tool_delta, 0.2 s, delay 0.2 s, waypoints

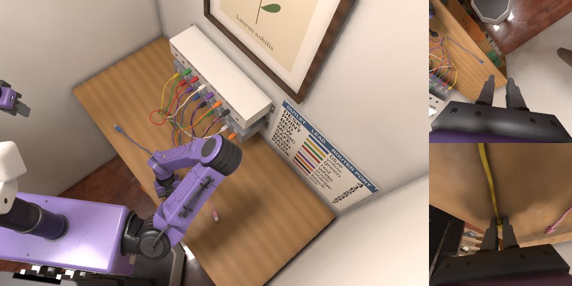R -140 1202 273, 18 85 -50, 94 -1 33, 14. L -558 797 452, 2 99 17, -99 0 12, 27. Base. Camera 1220, 1 91 40, 100 -1 0

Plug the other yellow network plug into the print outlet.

R499500498500500500486 L500501501 B500500500
